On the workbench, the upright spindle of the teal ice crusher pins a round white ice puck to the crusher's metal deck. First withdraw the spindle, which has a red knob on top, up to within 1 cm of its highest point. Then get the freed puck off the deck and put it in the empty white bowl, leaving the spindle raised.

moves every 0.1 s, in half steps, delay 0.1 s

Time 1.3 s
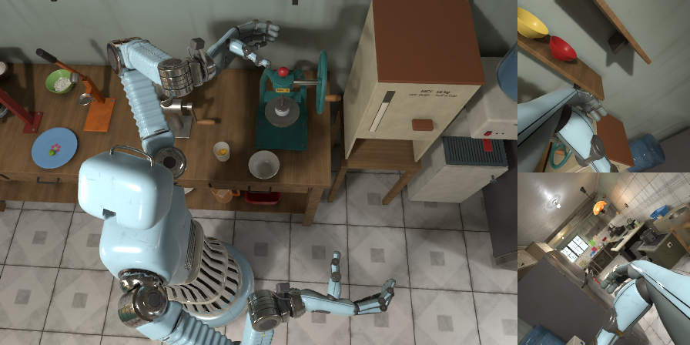C567 R555727282546511588588505454108t516523626i525655627m507655627r489656622l472656603e481786228 L502683409597513482485476404108t516477626i525345627m507345627r489344622l472344603e405706422

hold
R500502500 L500502500
R500510500e503520516 L500510500e497510499
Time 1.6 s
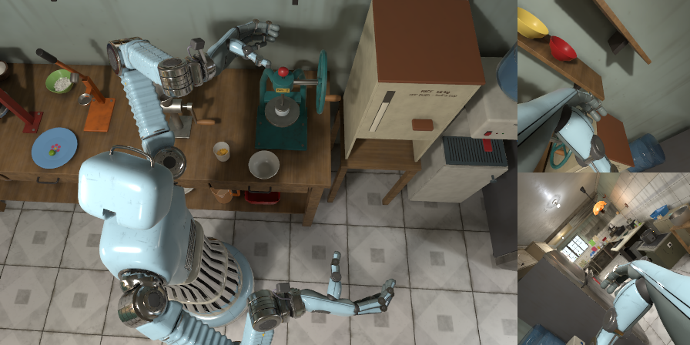C567 R555727282546511588588505454108t516523626i525655627m507655627r489656622l472656603e481786228 L502683409597513482485476404108t516477626i525345627m507345627r489344622l472344603e405706422

R500522500e508536525 L500522500e497522497
R500534500e508546525 L500532500e499534496
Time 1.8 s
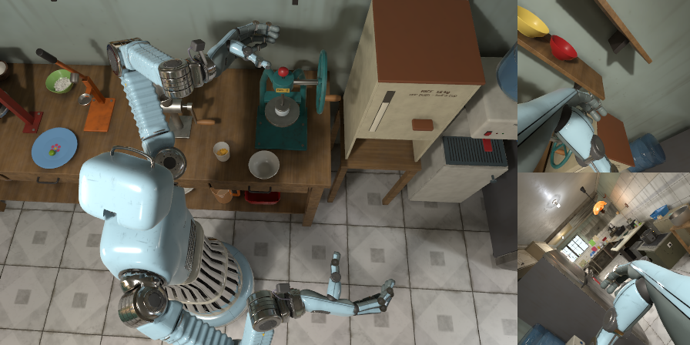C567 R555729282546511588588505454108t516523626i525655627m507655627r489656622l472656603e481788230 L502685408597513482485476404108t516477626i525345627m507345627r489344622l472344603e404707422

R500540500e507552523 L500540500e499540498
R500548500e503558522 L500550500e496544499
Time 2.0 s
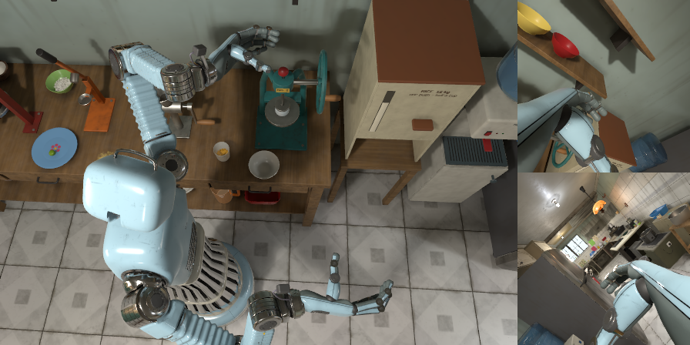C567 R555733282546511588588505454108t516523626i525655627m507655627r489656622l472656603e482793232 L502689409597513482485476404108t516477626i525345627m507345627r489344622l472344603e404711421

R500550500e500558519 L500552500e496544499
R500544500e503550516 L499544498e497542499
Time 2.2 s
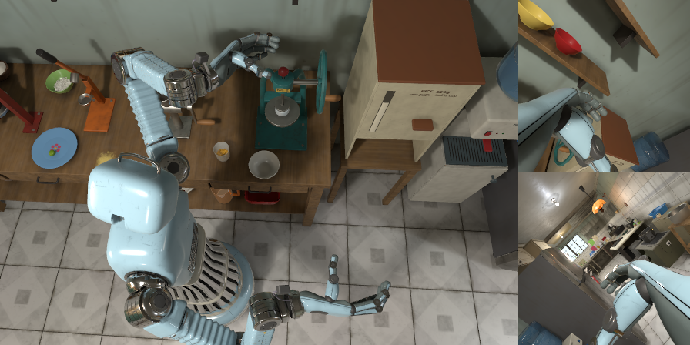C567 R555739282546511588588505454108t516523626i525655627m507655627r489656622l472656603e482800235 L502695409597513482485476404108t516477626i525345627m507345627r489344622l472344603e404716421

R500540500e506546513 L499538498e501540497
R500544500e504548513 L500542500e499542498
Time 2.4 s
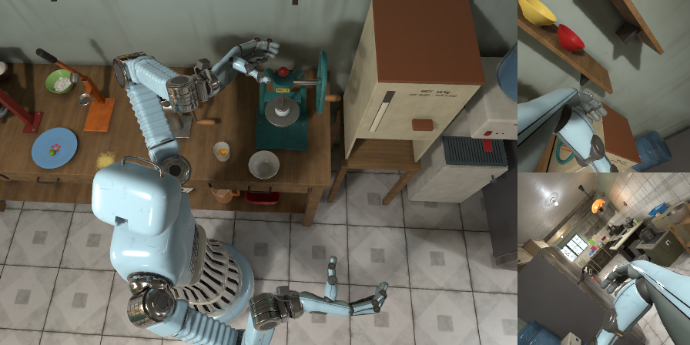C567 R555744282546511588588505454108t516523626i525655627m507655627r489656622l472656603e482806236 L502700408597513482485476404108t516477626i525345627m507345627r489344622l472344603e403720421

R500542500e506546511 L500540500e499540498
R500540500e507544510 L500538500e501540497
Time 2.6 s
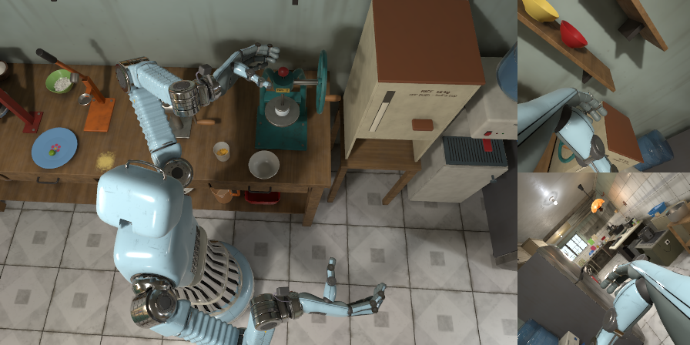C567 R556749282546511588588505453108t516523626i525655627m507655627r489656622l472656603e482811238 L502705409597513482485476404108t516477626i525345627m507345627r489344622l472344603e403725421

R499540498e508544512 L500540500e501542497
R500540500e508546512 L500542500e499542498
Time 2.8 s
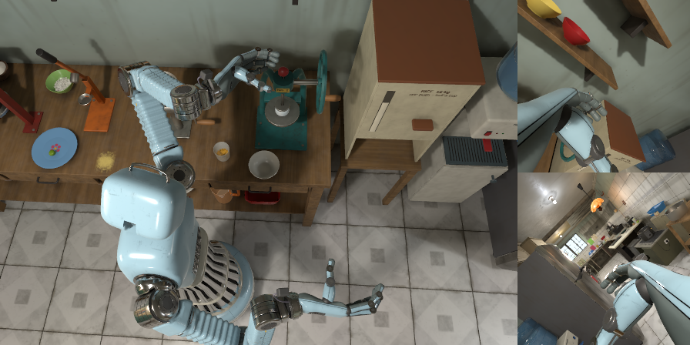C567 R556754282546511588588505453108t516523626i525655627m507655627r489656622l472656603e483816239 L502709409597513482485476404108t516477626i525345627m507345627r489344622l472344603e403730421

R500540500e508544512 L500542500e499542498
R500540500e507544510 L500540500e501542497
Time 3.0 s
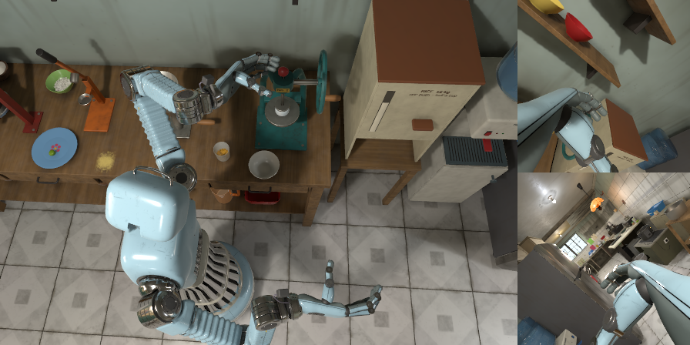C567 R556758282546511588588505454108t516523626i525655627m507655627r489656622l472656603e484822240 L502714409597513482485476404108t516477626i525345627m507345627r489344622l472344603e403735420

R500538500e509542510 L500538500e501542497
R500540500e510544512 L499540498e501542497
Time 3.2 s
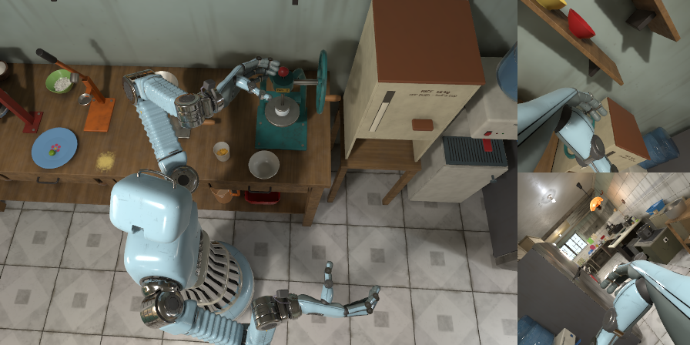C567 R556763282546511588588505454108t516523626i525655627m507655627r489656622l472656603e485827241 L502718409597513482485476404108t516477626i525345627m507345627r489344622l472344603e403740420

R500544500e509546514 L499542498e499544498
R498542501e509546514 L498540501e499544496
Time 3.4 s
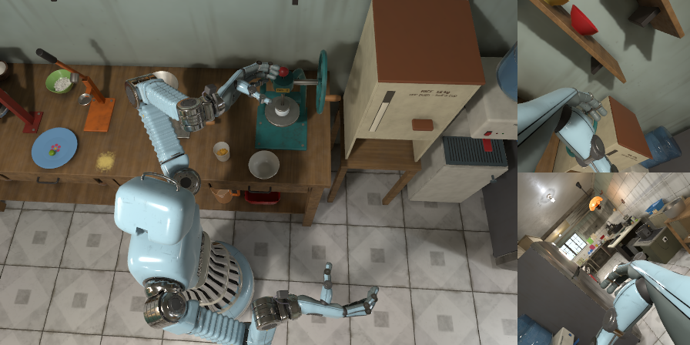C567 R556768282546511588588505453108t516523626i525655627m507655627r489656622l472656603e486832243 L502723408597513482485476404108t516477626i525345627m507345627r489344622l472344603e403745420

R497538499e511544515 L498540501e499544496
R499534498e514540517 L498536501e501542496
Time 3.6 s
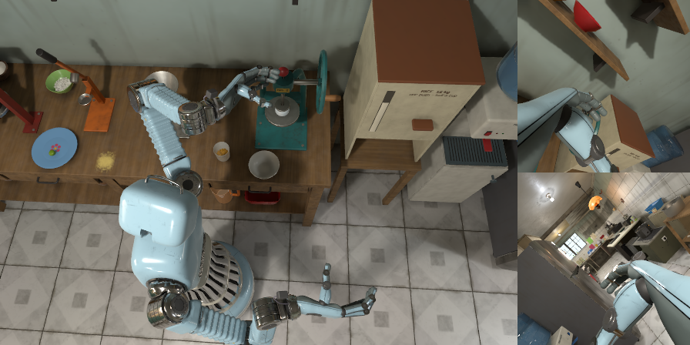C567 R556772282546511588588505453108t516523626i525655627m507655627r489656622l472656603e486837244 L502727409597513482485476404108t516477626i525345627m507345627r489344622l472344603e403750420

R500526500e520532517 L497528499e503538497
R498516501e516522516 L497516499e503526497
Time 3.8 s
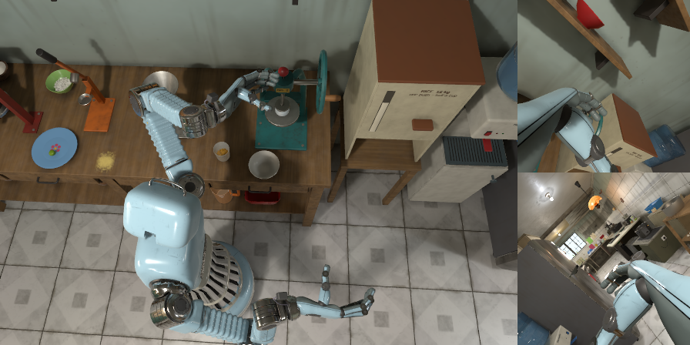C567 R556776282546511588588505454108t516523626i525655627m507655627r489656622l472656603e488842246 L502731409597513482485476404108t516477626i525345627m507345627r489344622l472344603e403754419

Re509510514
L496500501
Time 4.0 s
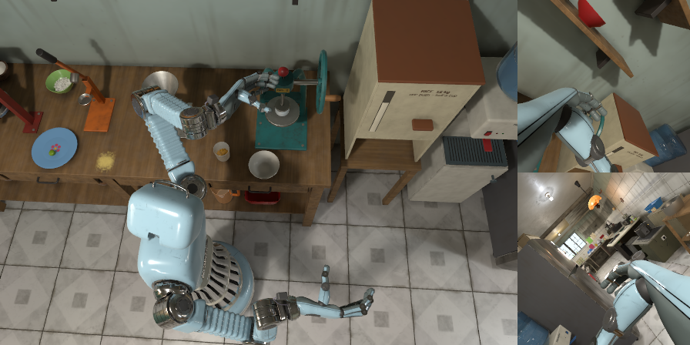C567 R555777282546511588588505454108t516523626i525655627m507655627r489656622l472656603e490845248 L502733408597513482485476404108t516477626i525345627m507345627r489344622l472344603e404758419

hold
hold
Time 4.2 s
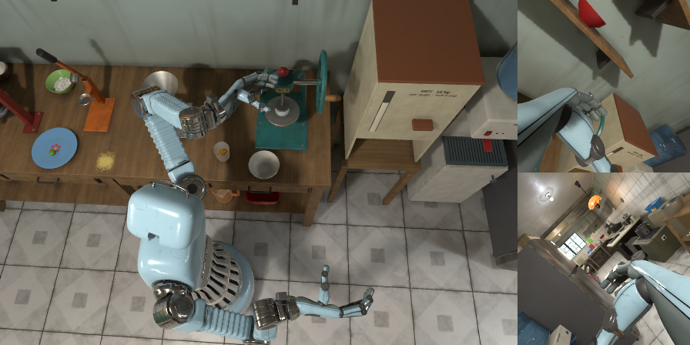C567 R555777282546511588588505454108t516523626i525655627m507655627r489656622l472656603e490845249 L502733409597513482485476404108t516477626i525345627m507345627r489344622l472344603e403758419

hold
E498499
E481488
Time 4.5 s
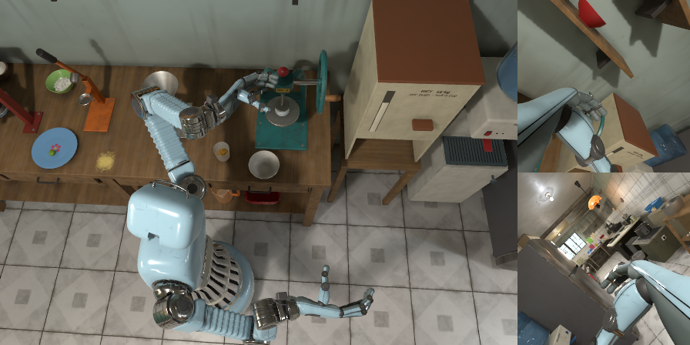C567 R555777282546511588588505454108t516523626i525655627m507655627r489656622l472656603e490845249 L502733409597513482485476404108t516477626i525345627m507345627r489344622l472344603e403758419

E452471
E422452
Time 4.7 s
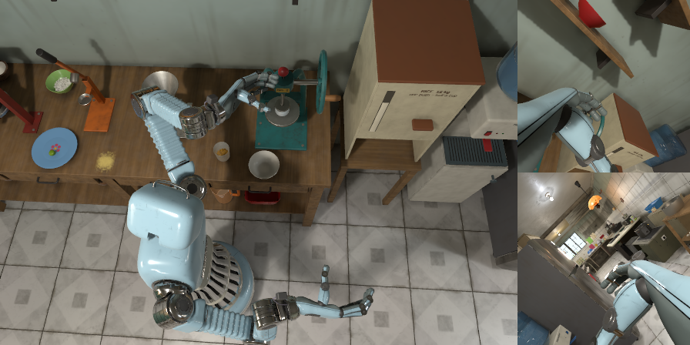C567 R555777282546511588588505454108t516523626i525655627m507655627r489656622l472656603e490845249 L502733409597513482485476404108t516477626i525345627m507345627r489344622l472344603e403758419

E403441
E405442
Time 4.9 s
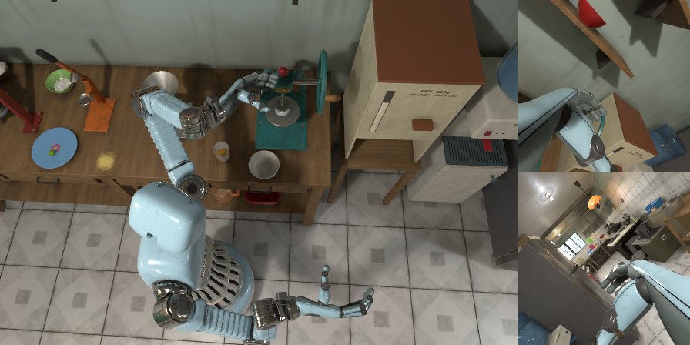C567 R555777282546511588588505454108t516523626i525655627m507655627r489656622l472656603e490845249 L502733409597513482485476404108t516477626i525345627m507345627r489344622l472344603e403758419

E427455
hold
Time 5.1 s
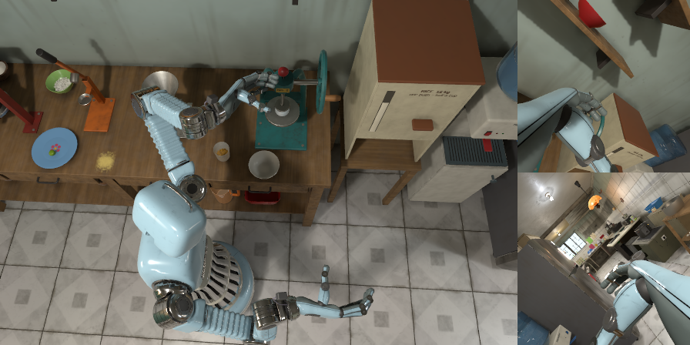C567 R555777282546511588588505454108t516523626i525655627m507655627r489656622l472656603e490845249 L502733409597513482485476404108t516477626i525345627m507345627r489344622l472344603e403758419

hold
hold
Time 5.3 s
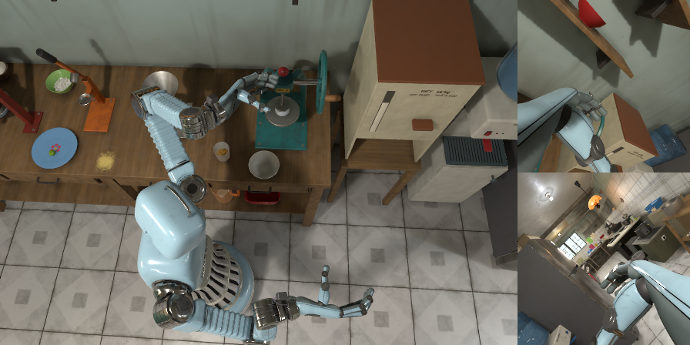C567 R555777282546511588588505454108t516523626i525655627m507655627r489656622l472656603e490845249 L502733409597513482485476404108t516477626i525345627m507345627r489344622l472344603e403758419

hold
hold
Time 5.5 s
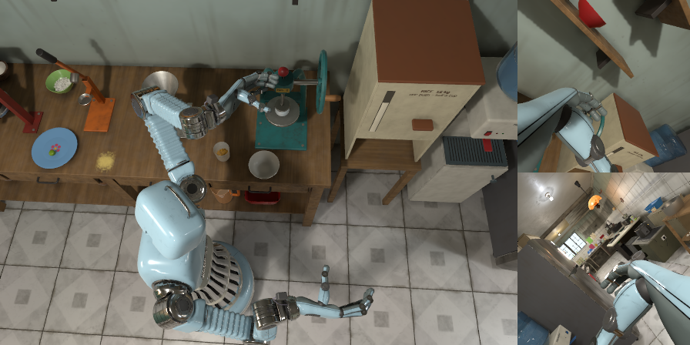C567 R555777282546511588588505454108t516523626i525655627m507655627r489656622l472656603e490845249 L502733409597513482485476404108t516477626i525345627m507345627r489344622l472344603e403758419

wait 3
Rr500492502l500499501
Rr499464503l502478513
Ri501500500r500427484l506436512
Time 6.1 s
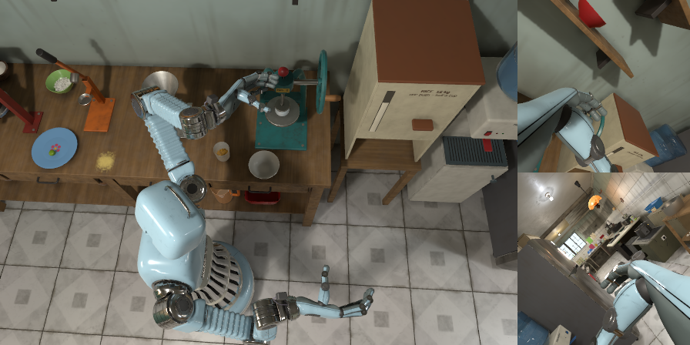C567 R555777282546511588588505454108t516523626i525655627m507655627r489654623l472656603e490845249 L502733409597513482485476404108t516477626i525345627m507345627r489344622l472344603e403758419

Rr501422460l508412481
Rr501448450l505433451
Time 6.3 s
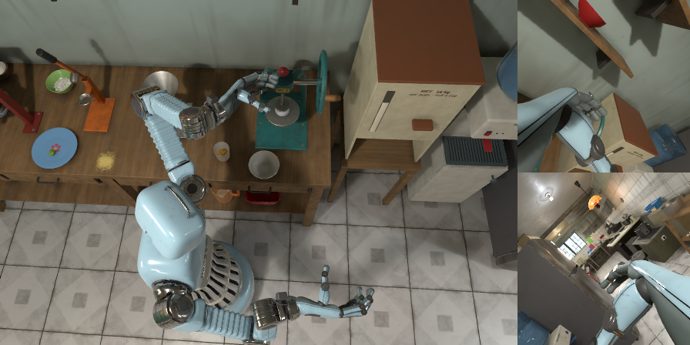C567 R555777282546511588588505454108t516523626i525655627m507655627r489615624l474628617e490845249 L502733409597513482485476404108t516477626i525345627m507345627r489344622l472344603e403758419

Rr501480470l502471450
Rr501495486l501495476
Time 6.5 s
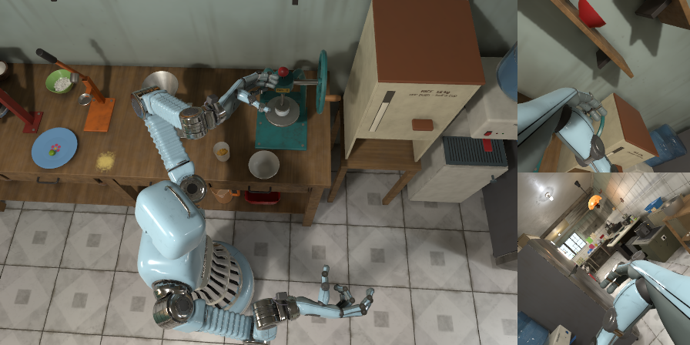C567 R555777282546511588588505454108t516522627i526655627m507655627r489568587l479565591e490845249 L502733409597513482485476404108t516477626i525345627m507345627r489344622l472344603e403758419

Rr501499494l501499492
Rr501500496l501500497
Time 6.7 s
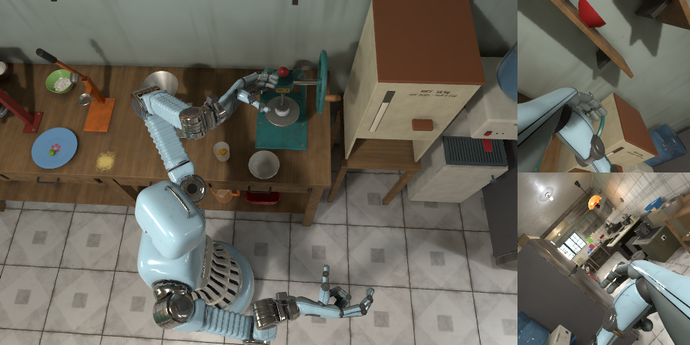C567 R555777282546511588588505454108t516523627i526655627m507655627r490563576l479561567e490845249 L502733409597513482485476404108t516477626i525345627m507345627r489344622l472344603e403758419

R496502504500500497500t500507501i500489500m500489500r500500497l501500497 L501498496503500503500t500493501i500511500m500511500r500511500l500506503
R492510515500500494500t500509502i500488500m500488500r500500499 L506494490506500508500t500491502i500512500m500512500r500512500l500509503e521486503
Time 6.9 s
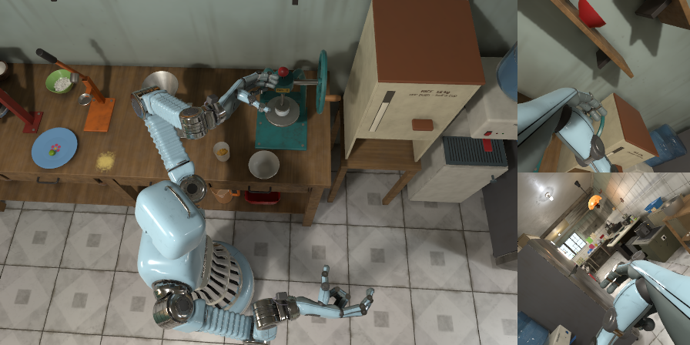C567 R555777282546511588588505454108t516523626i526655627m507655627r491563573l479560565e490845249 L502733409597513482485476404108t516477626i525345627m507345627r489344622l472344603e403758419

R489522528498498490500t500511500i500488500m500488500 L513488482511500515500t500489500i500512500m500512500r500512500l500511502e544474504
R484534545497496482500t500510500i500488500m500488500 L520484475516500525500t500489500i500512500m500512500r500512500l500512500e543456488
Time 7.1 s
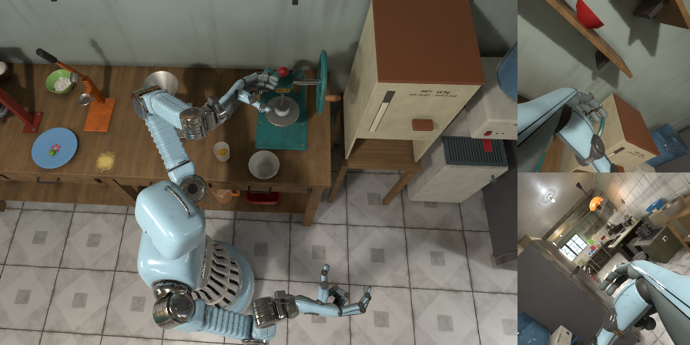C567 R554778284546510588588503453102t516528627i526646627m506646627r491563572l479561563e489847250 L502732408597516482486478404102t516472627i525354627m506354627r489353622l472351606e405757419

R475548561497496476500t500511500i500488500m500488500e428568500 L528480466520502534500t500488500i500512500m500512500r500512500l500511499
R465558573496494472500i500488500m500488500e411570485 L534474455525504544500t500492500i500505500m500505500r500505500l500504499e532420437
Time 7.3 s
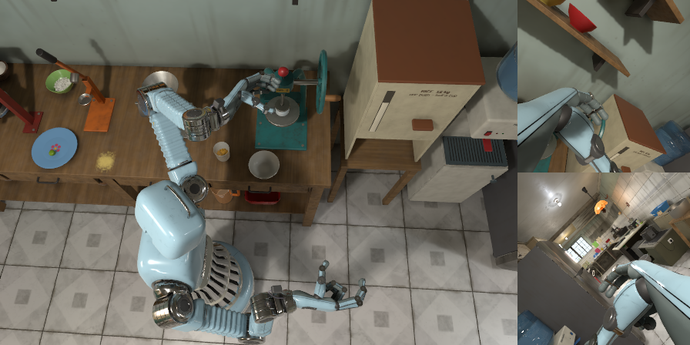C567 R553782289545509589589497455089t516535627i526640627m506640627r491563572l479561563e484853252 L504731405595526483488482402089t516465627i525360627m506360627r489359622l473358607e410752418

R458564580491492468500t500506499i500488500m500488500e401566485 L540474452530506551500i500505500m500505500r500505500l500504500e551422436
R456568586490492467500t500505498i500488500m500488500e397560499 L547480462529508555500t500495499e564436440
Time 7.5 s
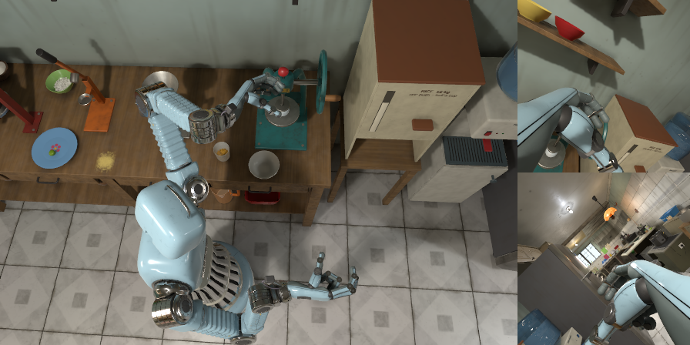C567 R549788297545506589589486456076t516539629i526631627m506632627r491563572l479561563e474860250 L508729401589543486489490401077t516460629i525367627m506367627r489366622l473364606e413742410

R451568588488490468500t500505500i500488500m500488500e402548499 L550492486524512554500t500496500l500503500e565458456
R448568585484488470500t500511500i500495500m500495500e413534495 L548504521523518550500t500499500m500501500e559488491
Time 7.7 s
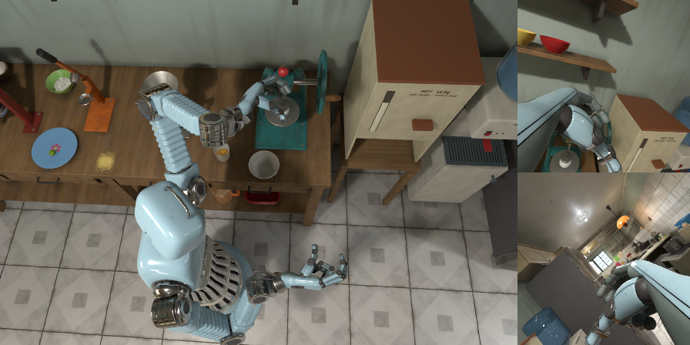C567 R544795306544504590587473459065t516542628i526624627m506624627r491563572l479561563e463867250 L512728396577563490488499401072t516457628i525369627m506369627r489368622l473365606e421735403

R446568585481488470500t500512500i500495500m500495500e417528504 L539516556519520539500t500496500i500503500m500501500e541512523
R446566585480488471500t500511500i500497500m500496500 L526526579515516522500t500499500i500501500e517536553
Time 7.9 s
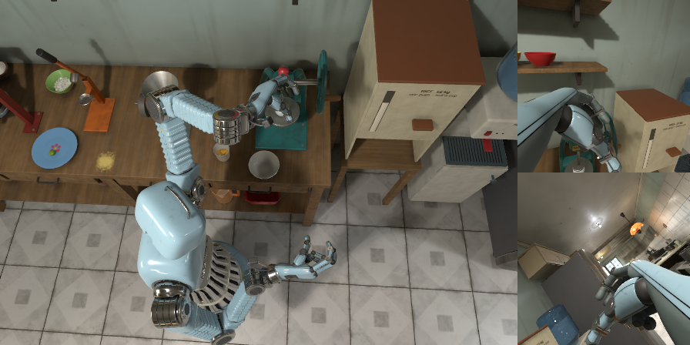C567 R538802316541504591585460464055t516547628i526618627m506618627r491563572l479561563e453872250 L517729397562578492482504402069t516455628i525370627m506369627r489369622l473367606e428732401

R446564585477488472500t500511499i500497500 L511534590512514508500t500496500i500503500m500502500e503554569
R447564584474486472500t500501500i500498500r500500499l501500499 L503538591511512502500t500499500i500498500m500499500e495566575
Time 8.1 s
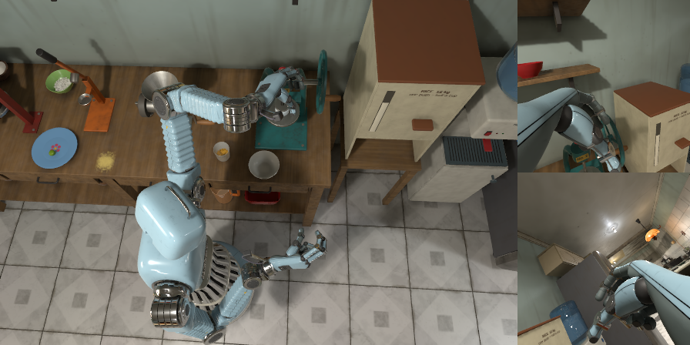C567 R532810325538507592581448471045t516555628i526616627m506616627r491563572l479561563e443874253 L520732406553584493475508404067t516454628i525371627m506370627r489369622l473367606e430736406

R450564581471484472500t500506500i499494499m500495499r500500497l501500497 L498540584508510499500m500499500
R455560578470484473500t500501500i500499500m500499500r499500500l501500500 L493540580507508498500m500499500
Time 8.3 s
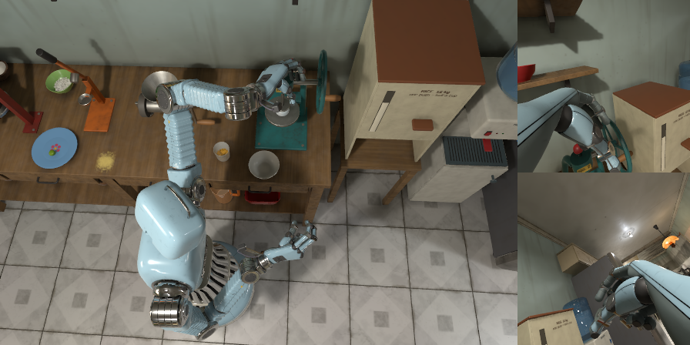C567 R526817335535512593575437480039t516559627i526615627m506614627r491563572l479561563e437876255 L520736417552585494470511405065t516452628i525372627m506371627r489369622l473367606e430743414

R459556573470484476500t500507499i500497499m500497499r500500498l501500498 L493540571510506498500
R467548561473486482500t500503499i500503500m500503500r500500502l501500501 L496536555507504498500e597630559
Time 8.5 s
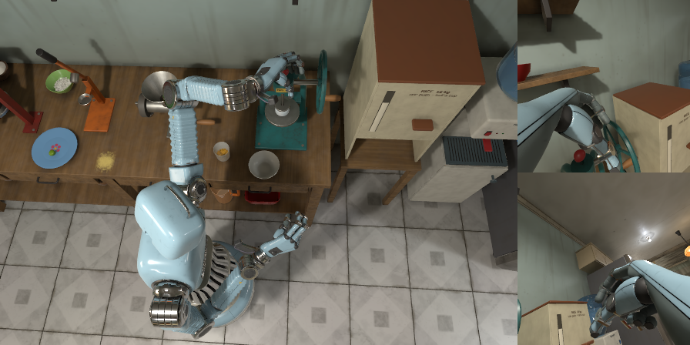C567 R520824344531519593569428492034t516561628i525611627m506612627r491563570l479561561e434876257 L519740426552585494466514407066t516452628i525370627m506369627r489369622l473367606e432755424

R476542551475488486500t500501499 L496532544504504498500e564598530
R476538545477488487500t500500499 L483532549504500501500e525578520
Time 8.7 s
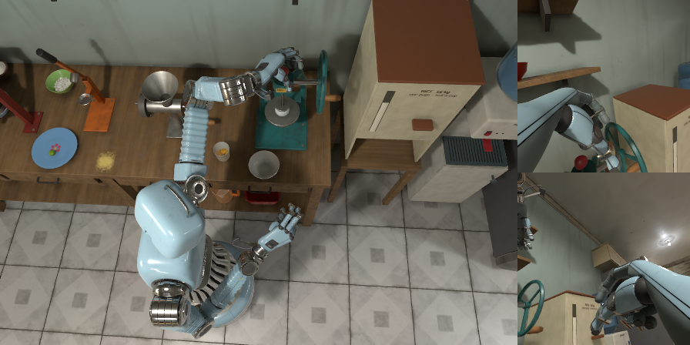C567 R516830352527527592563423503032t516564627i525612627m506612627r491563570l480561561e434876256 L520744432553584495464517408066t516452628i525370627m506370627r489369622l473367606e444770431

R467546559472482483500t499500500 L477536559506502500500e512580516
R462558576463476478500t500499500 L474548571507504498500e500592516
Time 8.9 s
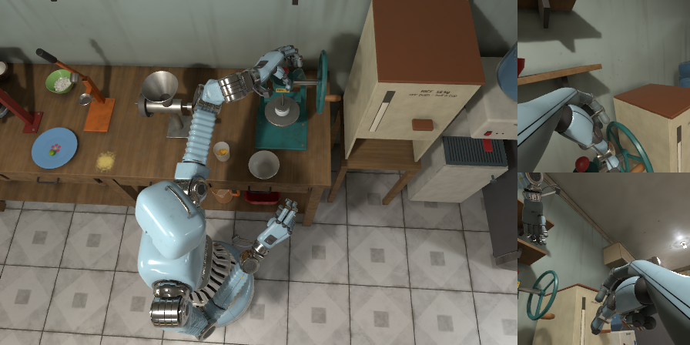C567 R513835357525533591559420513033t516565627i525614627m506614627r491563572l480561562e438875255 L518748437553584496463519409066t516452628i525370627m506370627r489369622l473367606e447779433

R460562585458472478500e564486479 L470554575505502497500e480592514
R457562585455470479500e645438479 L463552572505502497500e461580511
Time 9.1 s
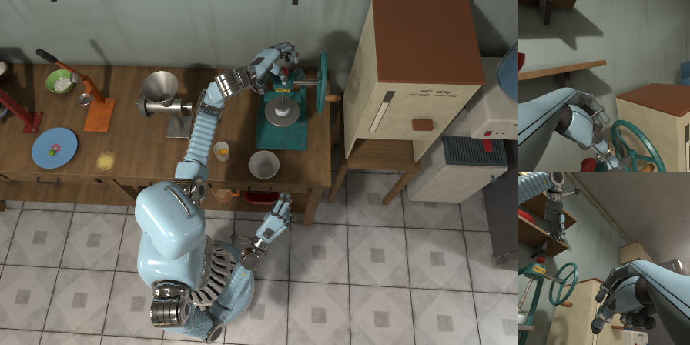C567 R508842366520544588550419529034t516564627i525614627m506614627r491563572l480561563e446874252 L516753445554584496461521410066t516452628i525370627m506370627r489369622l473367606e448789435

R440574604446458473500e695406488 L459548565505500497500e451568507
R460570587453464477500e668396521 L465546560506500500500e449558503
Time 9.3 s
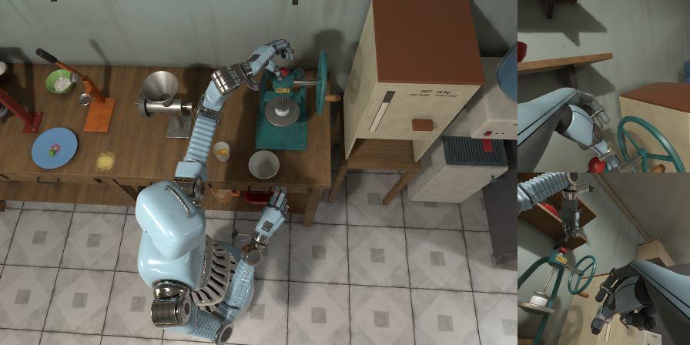C567 R503848375515555582540421546034t516564627i525614627m506615627r491563572l480561563e459869250 L512759453555583497460524411066t516452628i525370627m506370627r489369622l473367606e444799436

R466554571462468482500e633400543 L467538549e455546500
R471542557468472485500e601408552 L472528534503500500500e459534498
